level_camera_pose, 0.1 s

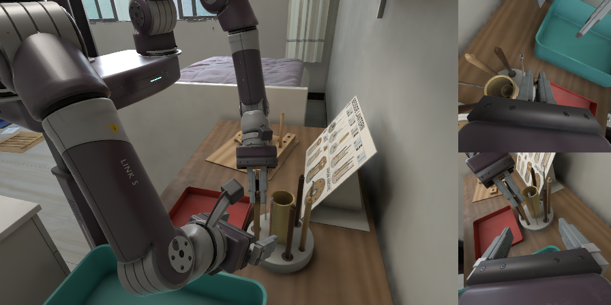R 15 372 333, 47 57 68, 82 1 -57, 94. L 49 406 461, -2 72 -69, -100 0 3, 13. Base. Camera 598, -2 52 86, 100 4 0
R504593333547557568582501443094 L512601365498572431400500503013 B500500500

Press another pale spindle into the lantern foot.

L512601365498573431400500503000
